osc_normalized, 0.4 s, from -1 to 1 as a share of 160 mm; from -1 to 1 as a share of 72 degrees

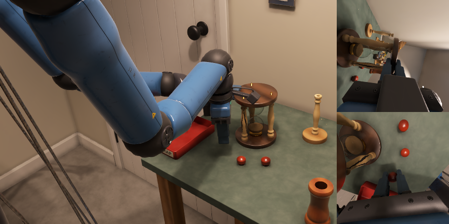R 514 -38 64, 4 0 -100, -71 -70 -3, 23. L 609 4 146, 45 -89 0, 0 0 100, 13. Base. Camera -96 -718 718, 46 72 -52, 79 -60 -12

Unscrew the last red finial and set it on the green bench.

[-0.021, -0.005, -0.251, -0.001, 0.030, -0.083, 0.99, 0.000, 0.000, 0.000, 0.000, 0.000, 0.000, 0.99, 0.000, 0.000, 0.000]
